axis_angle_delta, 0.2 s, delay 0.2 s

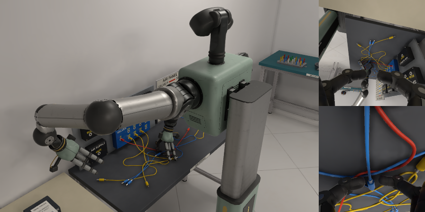R 414 -56 6, 2 40 -92, -98 18 6, 21, tips 0 -20 129, 23 101 131, 0 18 130, -23 100 131. L 348 497 332, 8 -55 -83, 99 15 -1, 16, tips 0 18 129, 23 -101 130, 0 -16 131, -23 -103 129. Base. Camera -527 971 1077, 60 -65 -47, -74 -67 -2

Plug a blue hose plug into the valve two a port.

right position: 0.0 0.1 -0.1; rotation: 0.63 0.77 0.07 0.2; gripper: 0.7; thumb: 0.0 0.6 0.0; index: 0.0 0.2 -0.2; middle: 0.0 -0.8 0.0; ring: 0.0 0.2 -0.2
left position: 0.0 0.0 0.0; gripper: 1.6; thumb: 0.0 0.0 0.0; index: 0.0 -0.2 -0.1; middle: 0.0 0.0 0.0; ring: 0.0 0.0 0.0
base: 0.0 0.0 0.0
